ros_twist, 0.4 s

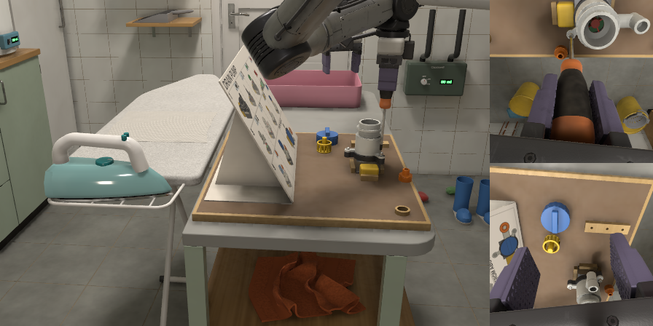R 561 -260 218, 0 0 -100, -52 -85 0, 70. L 310 -124 242, 0 1 -100, 55 -84 -1, 29. Base. Camera -378 854 523, 72 -59 -38, -64 -77 -1

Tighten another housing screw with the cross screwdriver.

right_twist: {linear: {x: 0.000, y: 0.000, z: 0.000}, angular: {x: 0.00, y: 0.00, z: 0.00}}
right_gripper: {position: 0.070}
left_twist: {linear: {x: -0.001, y: 0.002, z: -0.001}, angular: {x: -0.01, y: 0.01, z: 0.12}}
left_gripper: {position: 0.000}
cmd_vel: {linear: {x: 0.000, y: 0.000}, angular: {z: 0.000}}
